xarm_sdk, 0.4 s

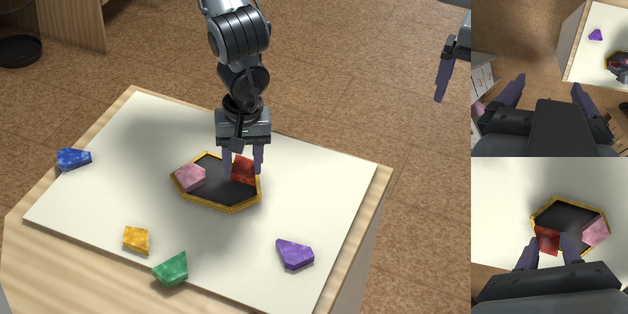R 391 -345 59, 0 0 -100, 49 -87 0, 43. L 389 15 340, 0 0 -100, 0 -100 0, 94. Camera 1213 38 955, -65 -31 -69, -44 90 0
right.set_servo_cartesian([390.9, -345.1, 58.7, -179.8, 0.2, 29.5])
right.set_gripper_position(392)
left.set_servo_cartesian([389.4, 14.6, 340.2, -180.0, 0.0, 0.0])
left.set_gripper_position(850)

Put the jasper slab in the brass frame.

right.set_servo_cartesian([391.1, -345.4, 56.9, -179.8, 0.0, 29.5])
right.set_gripper_position(302)
left.set_servo_cartesian([389.3, 14.5, 340.0, -180.0, 0.0, 0.1])
